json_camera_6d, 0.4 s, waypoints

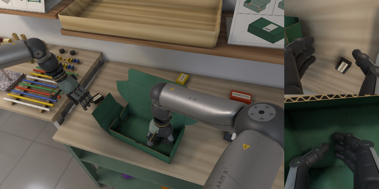R 80 197 815, 5 65 76, -88 -33 34, 8, tips 0 -14 142, 23 12 145, 0 12 145, -23 13 145. L -281 40 879, 40 73 55, -78 -4 62, 78, tips 0 53 145, 23 -42 147, 0 -42 147, -23 -42 147. Base. Camera 763, -6 -66 -75
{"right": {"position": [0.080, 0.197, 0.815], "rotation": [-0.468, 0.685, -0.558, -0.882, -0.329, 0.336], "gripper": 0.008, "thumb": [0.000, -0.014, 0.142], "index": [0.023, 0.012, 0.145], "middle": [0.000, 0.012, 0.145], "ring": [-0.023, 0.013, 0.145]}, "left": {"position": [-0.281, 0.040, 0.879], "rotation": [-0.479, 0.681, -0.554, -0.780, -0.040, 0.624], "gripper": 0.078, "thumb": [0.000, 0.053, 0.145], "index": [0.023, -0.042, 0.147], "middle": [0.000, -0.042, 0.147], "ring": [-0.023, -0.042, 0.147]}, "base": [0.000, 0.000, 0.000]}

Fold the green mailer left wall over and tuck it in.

{"right": {"position": [0.082, 0.205, 0.824], "rotation": [-0.471, 0.682, -0.560, -0.881, -0.332, 0.337], "gripper": 0.011, "thumb": [0.000, -0.014, 0.143], "index": [0.023, 0.013, 0.146], "middle": [0.000, 0.014, 0.146], "ring": [-0.023, 0.014, 0.146]}, "left": {"position": [-0.241, 0.053, 0.864], "rotation": [-0.479, 0.679, -0.557, -0.786, -0.050, 0.616], "gripper": 0.055, "thumb": [0.000, 0.038, 0.145], "index": [0.023, -0.033, 0.147], "middle": [0.000, -0.033, 0.147], "ring": [-0.023, -0.033, 0.147]}, "base": [0.000, -0.001, -0.001]}
